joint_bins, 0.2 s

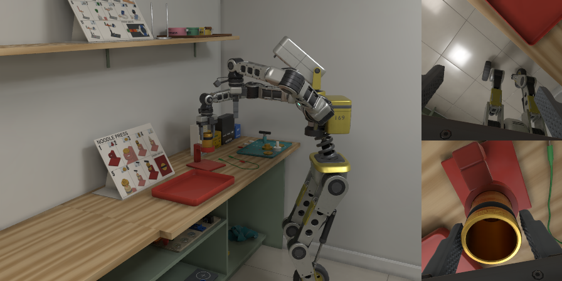R joints 95 24 -101 59 -81 85 -97, 577 -182 173, 0 0 -100, -76 -65 0, 66. L joints 137 44 -115 93 -58 98 -136, 428 232 386, 0 0 -100, 0 -100 0, 110. Torso joints 431. Base. Camera 455 2168 757, 4 -97 -25, -100 -4 -1

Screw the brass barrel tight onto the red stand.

128 128 128 128 128 128 126 152 128 128 128 128 128 128 128 255 128 128 128 128
